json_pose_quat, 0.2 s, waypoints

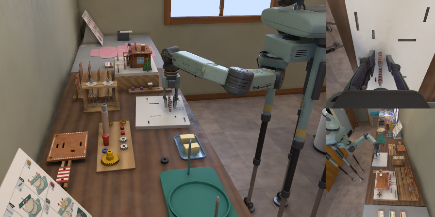R 686 -110 60, 0 0 -100, 98 -18 0, 30. Base. Camera 1056 1127 678, -23 -86 -45, -97 26 1
{"arm": {"position": [0.686, -0.110, 0.060], "rotation": [0.001, -0.769, -0.639, -0.001], "gripper": 0.030}, "base": [0.000, 0.000, 0.000]}

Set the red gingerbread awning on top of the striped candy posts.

{"arm": {"position": [0.686, -0.110, 0.086]}}
